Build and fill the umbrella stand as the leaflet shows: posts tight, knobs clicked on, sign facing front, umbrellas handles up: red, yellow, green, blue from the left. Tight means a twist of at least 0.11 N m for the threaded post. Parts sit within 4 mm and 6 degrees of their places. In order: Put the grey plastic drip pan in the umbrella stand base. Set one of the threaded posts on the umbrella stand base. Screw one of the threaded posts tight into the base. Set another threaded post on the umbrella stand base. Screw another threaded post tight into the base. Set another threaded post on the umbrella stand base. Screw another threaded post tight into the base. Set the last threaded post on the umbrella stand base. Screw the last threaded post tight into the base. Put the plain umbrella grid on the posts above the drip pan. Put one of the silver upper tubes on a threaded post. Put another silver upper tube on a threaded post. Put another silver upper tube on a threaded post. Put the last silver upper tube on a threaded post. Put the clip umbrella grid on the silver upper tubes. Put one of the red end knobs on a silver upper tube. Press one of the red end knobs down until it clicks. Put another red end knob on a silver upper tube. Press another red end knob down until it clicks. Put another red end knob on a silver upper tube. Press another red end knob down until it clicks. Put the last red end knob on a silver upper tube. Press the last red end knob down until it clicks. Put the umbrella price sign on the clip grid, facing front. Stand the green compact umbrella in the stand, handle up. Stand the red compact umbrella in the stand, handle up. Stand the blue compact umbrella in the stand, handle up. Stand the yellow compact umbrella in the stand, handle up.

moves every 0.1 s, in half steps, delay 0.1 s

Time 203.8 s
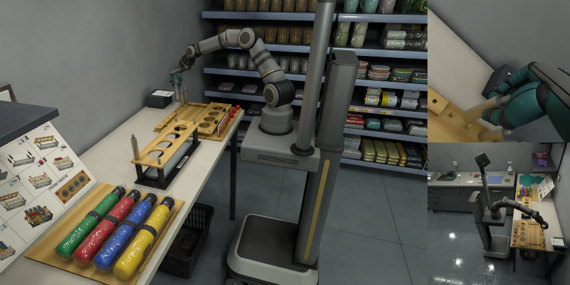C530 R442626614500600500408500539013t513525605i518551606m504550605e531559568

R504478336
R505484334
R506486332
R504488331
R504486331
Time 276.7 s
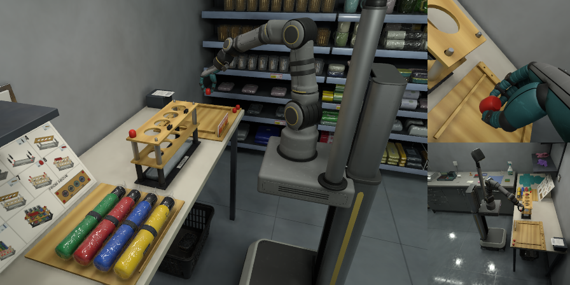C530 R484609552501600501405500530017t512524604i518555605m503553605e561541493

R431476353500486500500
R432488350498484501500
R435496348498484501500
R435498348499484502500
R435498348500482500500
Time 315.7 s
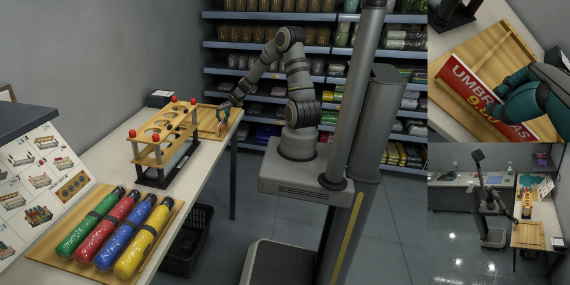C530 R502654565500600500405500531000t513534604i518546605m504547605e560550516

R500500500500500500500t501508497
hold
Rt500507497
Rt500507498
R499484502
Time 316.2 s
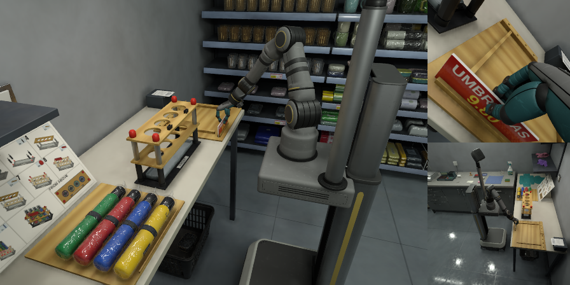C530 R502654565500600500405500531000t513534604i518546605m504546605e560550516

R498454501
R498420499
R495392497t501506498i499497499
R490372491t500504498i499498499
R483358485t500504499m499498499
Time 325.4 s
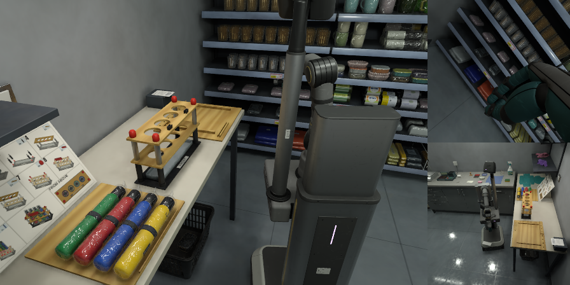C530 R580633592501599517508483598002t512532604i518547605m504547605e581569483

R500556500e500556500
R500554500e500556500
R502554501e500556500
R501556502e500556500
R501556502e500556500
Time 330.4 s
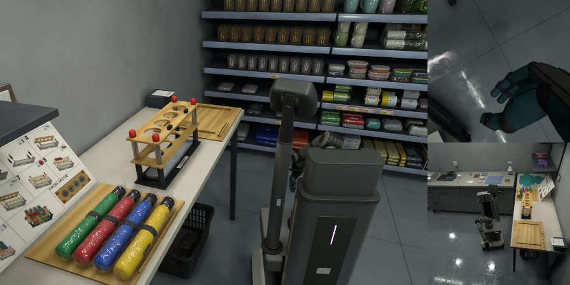C530 R603770569496577437505564577026t512520604i518558605m504558605e619660522

R519622453456498503500
R513618452456500503500
R507614452458500503500e509620552
R502608453458500501500e500624546
R499596456463498500500
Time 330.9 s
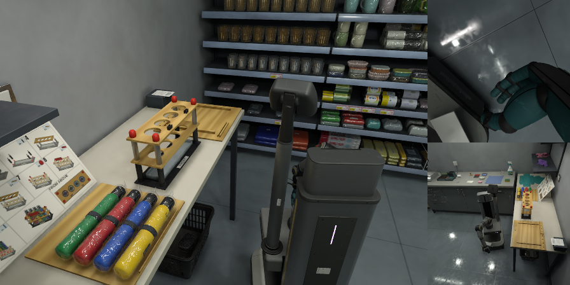C530 R606793558494553415503585553026t512520604i518558605m504558605e623683535

R498582462469498500500
R498554475479500501500
hold
hold
hold
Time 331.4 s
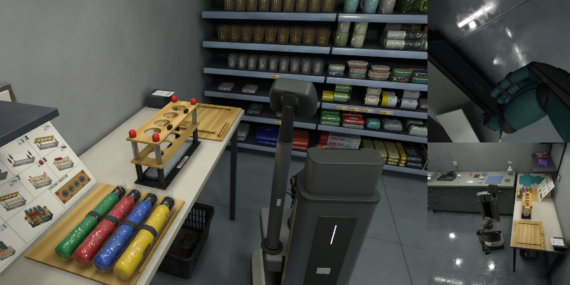C530 R606806552494537407503593537026t512520604i518558606m504558605e622701541

R500500500
hold
hold
hold
R498498499
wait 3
R500500500
R500508500e500508500
R500522500e502524499
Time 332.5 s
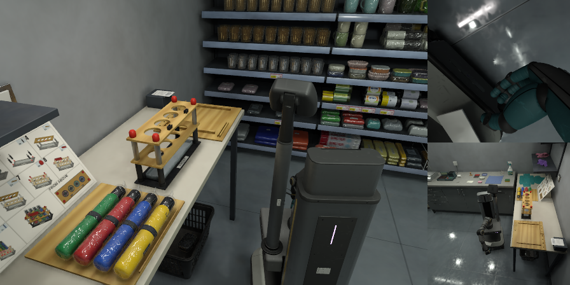C530 R605806552494537407503593537026t512520604i518558606m504558605e622701541

R500540500e502542499
R500556500e501554498
R500568500e498566499
R500570500e498570501
R500568500e498566499
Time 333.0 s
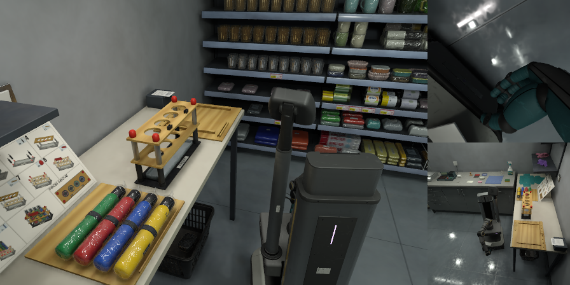C530 R605816552494537407503593537026t512520604i518558606m504558605e622709541

R500562500e500562500
R500556500e500556500
R500552500e500552500
R502548501e500548500
R502544501e501542498
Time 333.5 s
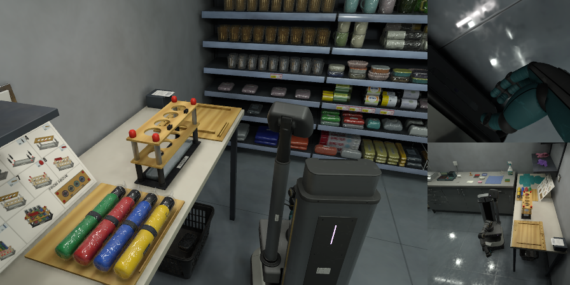C530 R605828552494537407503593537026t512520604i518558606m504558605e622722541

R500534500e503536497
hold
hold
hold
hold
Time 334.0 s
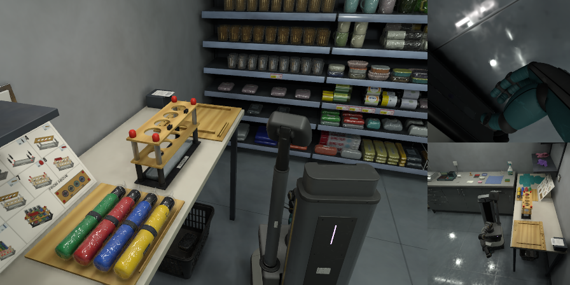C530 R605833552494537407503593537026t512520604i518558606m504558605e622728540

R502496494493504480500
R502492486486508459500
R503488482481512441500
R503488480477512430500
R504488478476514425500
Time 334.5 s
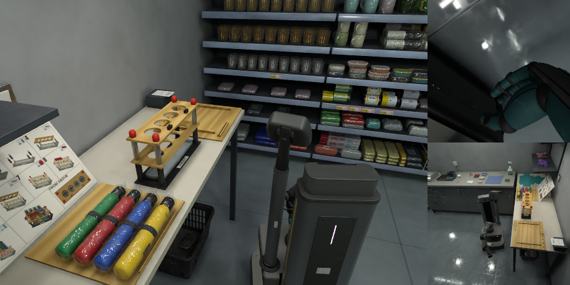C530 R606832550497531405525592529026t512520604i518558606m504559605e616727543

R504488478475514423500
R504486478475514423500
R504486478474514425500
R504486478474514425500
R504486476474514425500e447576496
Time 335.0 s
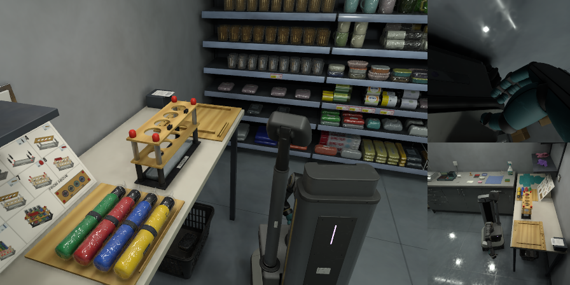C530 R607829545499514401571569509026t512520604i518558605m504559605e600734548

R504486478475512429500e461578490
R503488480480510437500
R504492486485506457500
R502496492
R501498496496502491500
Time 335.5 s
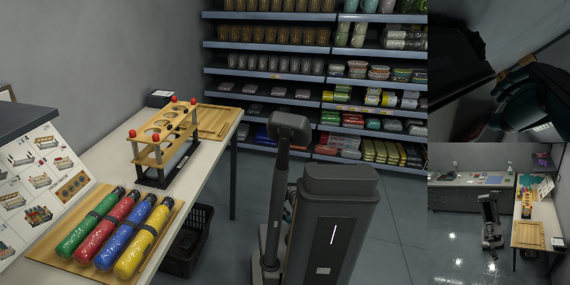C530 R608826542495501400594533496026t512520604i518558605m504559605e592748546

hold
hold
hold
R499494498507496520500t500495500i500505500m500505500
R495488495515490543500t500492500i500508500m500508500
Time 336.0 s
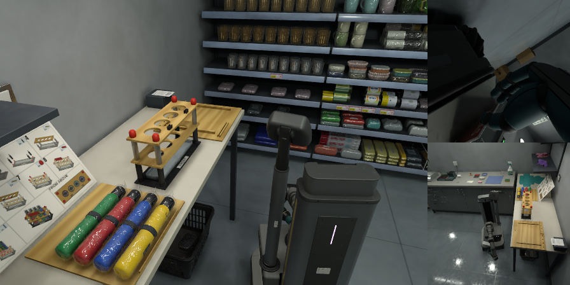C530 R607826541494500400595531495026t512520604i518559606m504559605e591750546

R494480492523486562500
R492476492527484569500
R492474492528484574500
R492474490528482574500
R492476490527482576500
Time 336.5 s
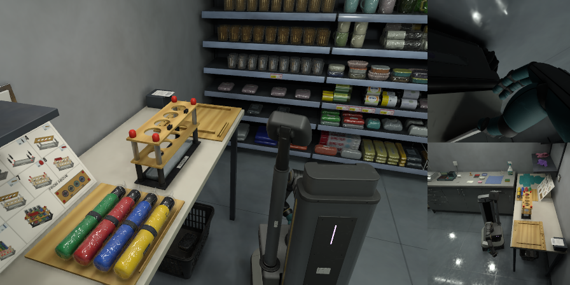C530 R606822540501515401572568511041t512513604i518566606m504566605e598729548

R494476490527482576500e586408459
R494474490527484576500
R494474490528484574500
R496476491527486569500
R498480491525486562500
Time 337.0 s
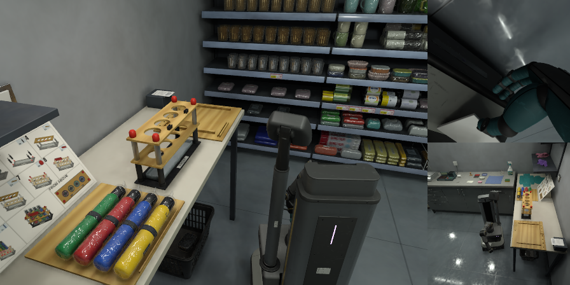C530 R605818538500535406526591533041t512513604i518566606m504566605e614710540

R500486494517492544500
hold
hold
hold
hold
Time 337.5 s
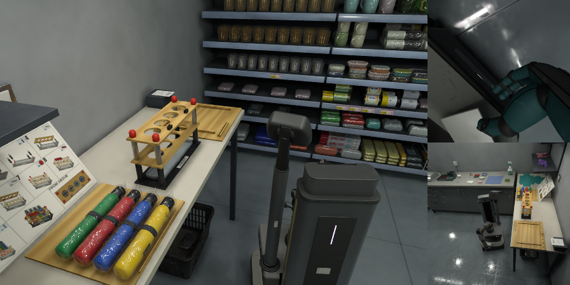C530 R605816537495543410503590543041t512513604i518566606m504566605e625705532

hold
R498502491
R497502481
R497504474
R497504472498500501500
R497504472
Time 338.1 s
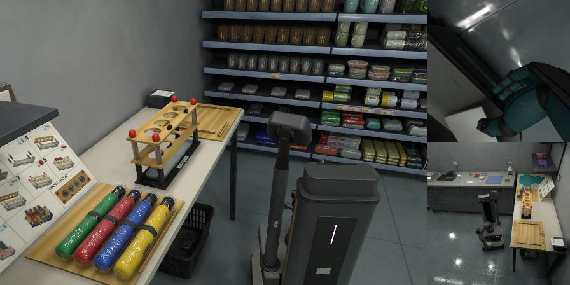C530 R604817534495543410503590543041t512513604i518566606m504566605e625704531

R497504472
R497502479
hold
hold
Rt500504500i500497500m500497500
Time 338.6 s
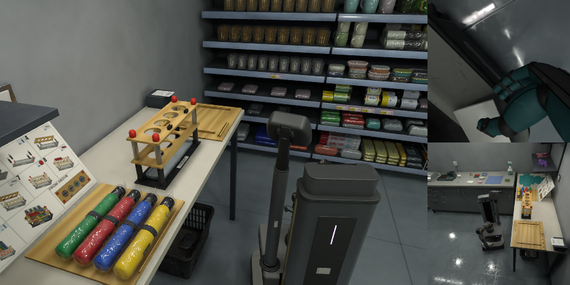C530 R604818530494542409502591542041t512513604i518566606m504566605e625704531

Rt500506500i500495500m500495500
Ri500494500
Rt500505500i500494500m500495500
Rt500504500i500494500m500495500
Rt500504500i500494500m500495500
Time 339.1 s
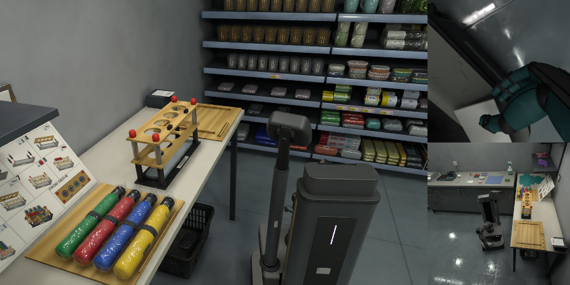C530 R604818529494542409502591542030t512518604i518560606m504561605e625703531

Rt500504500i500494500m500495500
Rt500504500i500494500m500495500
Rt500504500i500494500m500495500
Rt500504500i500494500m500495500
Rt500505500i500494500m500495500
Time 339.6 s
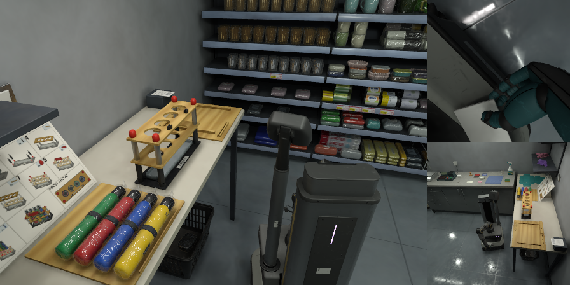C530 R604818529494542409502591542016t513524605i518551606m504554605e625703531

Rt500505500i500493500m500495500
Rt500505500i500493499m500495500
Rt500505500m500495500
Rt500505500m500494500
Rt500502499m500497499
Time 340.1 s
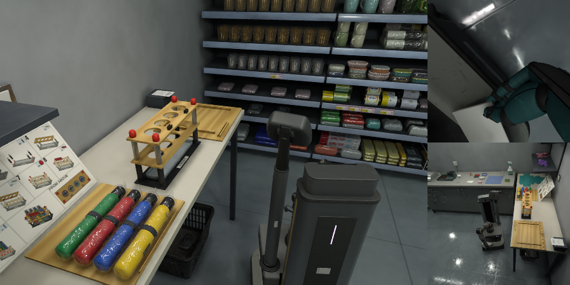C530 R604818530494542409502591542004t513530605i518545606m504548606e625704531

Rt500505498i499494498m500497498
Rt501509497i499491497m500496497
Rt501510497m500495497
Ri499491497
Rm500497499
Rt501510497m500498500
Rm500499500
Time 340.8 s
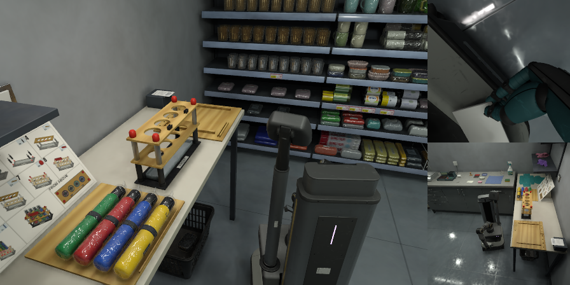C530 R604818530494542409502591542001t513531605i518544606m503545604e625704531

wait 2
R499498504
R495496511
R485496519
R475498522m500498499
R469498523
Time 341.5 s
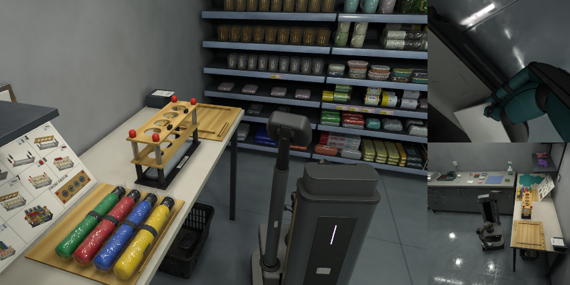C530 R602817532494542409502591542001t513531605i518543606m503545605e625704532

R467498524
R465498524
R465500524e488512513
R465500524e488512513
R467500522e489512511
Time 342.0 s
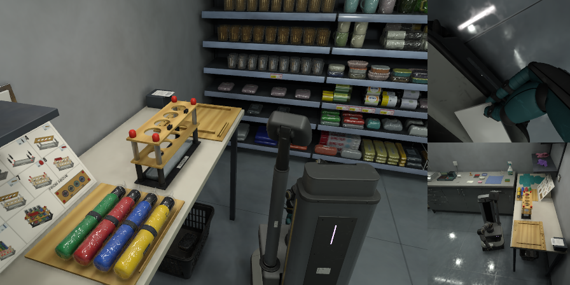C530 R595817536494542409502591541000t513531605i518543606m503544604e621705534

R477500517
hold
hold
R498498501
hold
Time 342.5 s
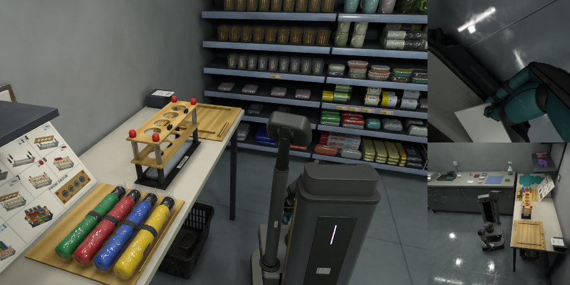C530 R592817539494542409502591542000t513531605i518543606m503544604e620707536

hold
R500502500
R500506500t501508497i499494498m500499500
Rt500503499i500498499m500499500
Rt500499500i500501500m500501500
Rt500499500m500502500
